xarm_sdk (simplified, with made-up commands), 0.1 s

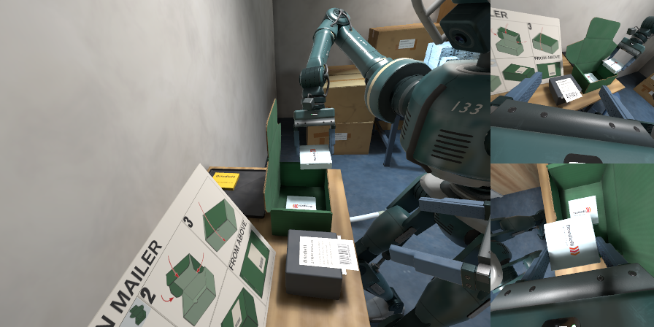R 324 -169 954, 11 38 -92, 95 -32 -2, 86. L 353 237 1047, 53 -79 -31, -83 -56 1, 110. Base. Camera 609 452 1334, -10 -85 -52, -98 18 -11
right.set_servo_cartesian([324.1, -168.9, 954.3, -178.7, -23.4, 70.7])
right.set_gripper_position(662)
left.set_servo_cartesian([353.5, 237.5, 1046.9, 177.8, -71.7, -53.7])
left.set_gripper_position(850)
base.move(0.0, 0.0, 0.0)

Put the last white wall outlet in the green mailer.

right.set_servo_cartesian([358.5, -127.8, 942.6, -179.8, -30.3, 68.2])
right.set_gripper_position(639)
left.set_servo_cartesian([353.6, 237.5, 1046.9, 177.8, -71.7, -53.7])
